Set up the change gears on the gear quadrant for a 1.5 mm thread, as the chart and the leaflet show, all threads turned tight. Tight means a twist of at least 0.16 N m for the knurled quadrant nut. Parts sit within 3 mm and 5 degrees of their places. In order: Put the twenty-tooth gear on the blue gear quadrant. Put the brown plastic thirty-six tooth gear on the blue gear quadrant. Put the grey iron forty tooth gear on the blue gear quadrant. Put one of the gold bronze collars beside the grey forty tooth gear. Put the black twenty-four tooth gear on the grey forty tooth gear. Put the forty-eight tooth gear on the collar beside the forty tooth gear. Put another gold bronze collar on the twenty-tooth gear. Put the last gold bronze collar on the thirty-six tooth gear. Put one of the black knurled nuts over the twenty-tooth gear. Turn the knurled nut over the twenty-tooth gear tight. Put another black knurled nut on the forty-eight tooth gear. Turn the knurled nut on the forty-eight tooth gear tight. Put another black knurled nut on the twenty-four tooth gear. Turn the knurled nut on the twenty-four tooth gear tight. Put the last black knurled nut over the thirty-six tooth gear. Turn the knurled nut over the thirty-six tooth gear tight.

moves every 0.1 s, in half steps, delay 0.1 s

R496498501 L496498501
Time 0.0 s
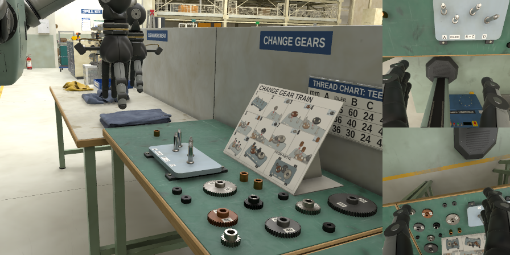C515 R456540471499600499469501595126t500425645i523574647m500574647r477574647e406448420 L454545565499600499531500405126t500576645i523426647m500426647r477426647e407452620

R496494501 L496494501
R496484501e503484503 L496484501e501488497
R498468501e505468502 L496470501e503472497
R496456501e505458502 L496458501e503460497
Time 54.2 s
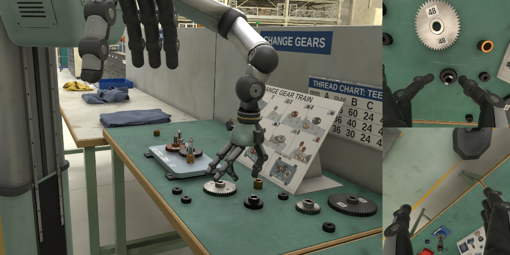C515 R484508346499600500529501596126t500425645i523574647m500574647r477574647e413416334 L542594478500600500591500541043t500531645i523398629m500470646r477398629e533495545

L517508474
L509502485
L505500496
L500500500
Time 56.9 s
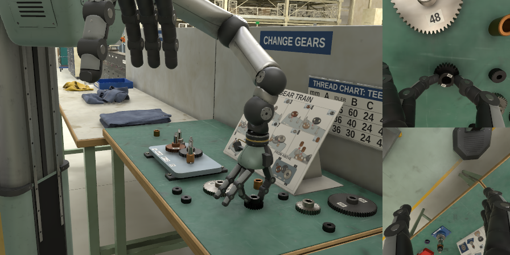C515 R483508346499600500529500596126t500425645i523574647m500574647r477574647e413416334 L545606475500600500591500541023t500522644i523401632m500481646r477401632e533500539

L494464511t500491497i500501501m500512496r500505504
L485448528t500490497m500514495r500503502
L474442549
L461444574t500489497i500501500m500516494r500503502
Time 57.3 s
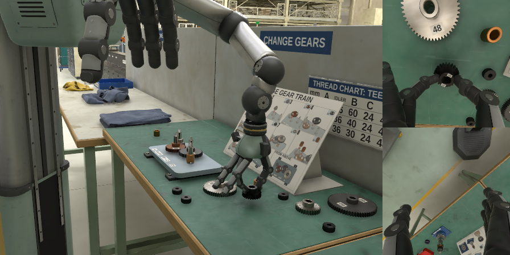C515 R483508346499600500529500596126t500425645i523574647m500574647r477574647e413416334 L541595482501600500591500541023t500521644i523402634m500481646r477405635e533495546

L452446595t500488496i500501501m500518493r500503502
L446454606t500487496i500501501m500519493r500504503
L444458609i500504503m500521492r500503502
L443464609t500486495i500502501m500522491r500503502
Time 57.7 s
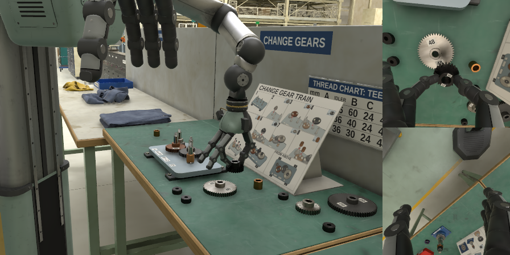C515 R483508347499600500529500596126t500425645i523574647m500574647r477574647e413416334 L530585505501600500591499541022t500521645i523405636m500481646r477409638e524487569

L443468611t500485494i500501501m500523490r500503502
L443472611t500484494i500503502m500524490r500503502
L442474612t500483494i500505503m500525489r500504502
L440478613t500483493i500503502m500526488r500504502
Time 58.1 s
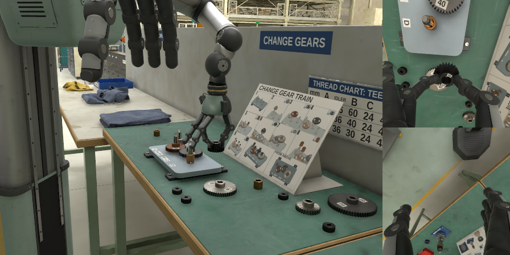C515 R483508347499600500529500596126t500425645i523574647m500574647r477574647e413416334 L519580526501600500591499540022t500521645i523408638m500481646r477412640e504477591

L442480612t500482493i500504502m500527488r500504502
L447486599t500481492i500505503m500528486r500503502
L454490585m500530486r500503502
L463496569t500480492i500506503m500531485r500503502
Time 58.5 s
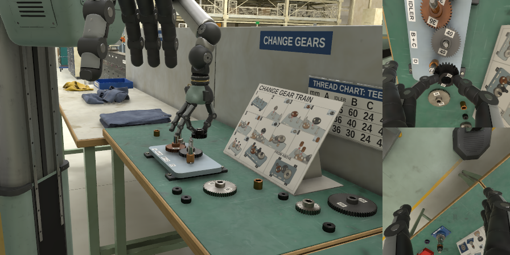C515 R483508347499600500529501596126t500425645i523574647m500574647r477574647e413416334 L508577548501600500592499540021t500521644i523413641m500481646r477416642e481464603

L471502552t500479491i500505503m500532484r500504502e441472515
L483508533t500478490i500505503m500533483
L491508516i500505502m500532483r500503501
L494504507t500478491i500503501r500503501
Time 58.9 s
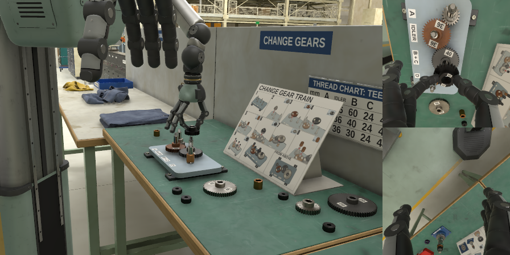C515 R483508347499600500529501596126t500425645i523574647m500574647r477574647e413416334 L504579556501600500592499540021t500520644i523419644m500481646r477420644e473460605

Li500502501
Li500501501m500533483
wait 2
L498498501
L498500501
L497502499498500501500
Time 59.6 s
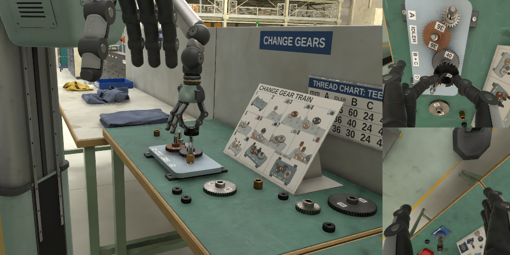C515 R483508347499600500529501596126t500425645i523574647m500574647r477574647e413416334 L503579556501600500592499540021t500520644i523422645m500481646r477422645e473460605

L497504499
L497504499
hold
hold
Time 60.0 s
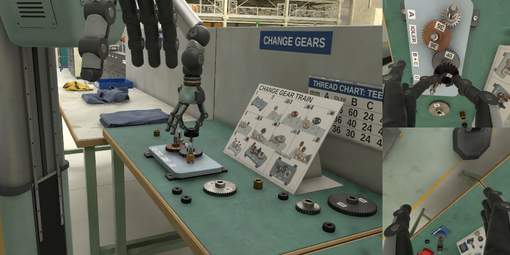C515 R483508347499600500529501596126t500425645i523574647m500574647r477574647e413416334 L503580556500600499592500540021t500520644i523422645m500481646r477422645e473460605

L496498500
hold
hold
L498498501
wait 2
L497500499
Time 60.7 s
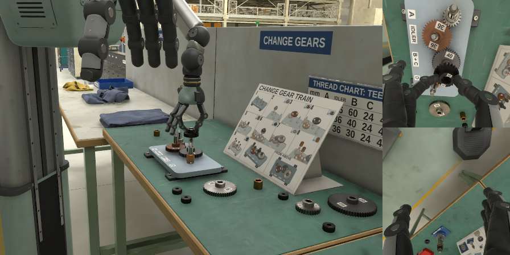C515 R483508347499600500529501596126t500425645i523574647m500574647r477574647e413416334 L503580556500600499592500540021t500520644i523422645m500481646r477422645e473460605

L497510499
L498518501
L498514501
L498508501
